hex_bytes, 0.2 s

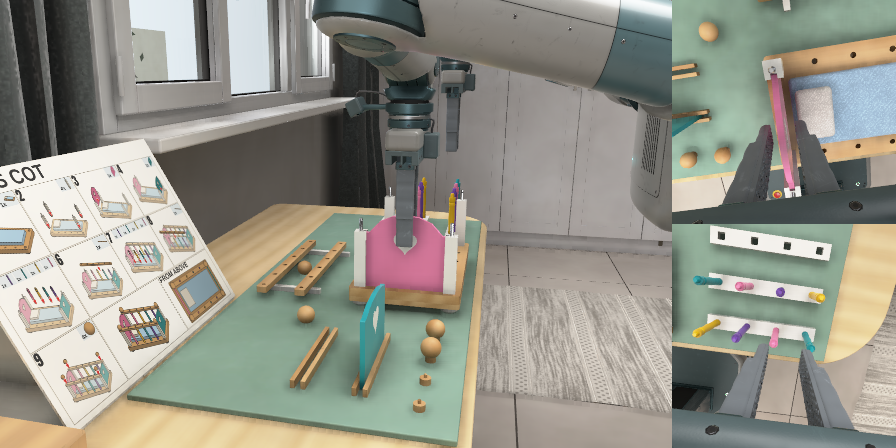R 265 167 1397, 0 100 0, 26 0 97, 35. L 107 248 906, 0 100 0, 26 0 97, 26. Base. Camera 374, 0 24 97, 100 0 0

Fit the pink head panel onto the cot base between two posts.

804800802800800800B927FB8017FF800800800CB8800800800
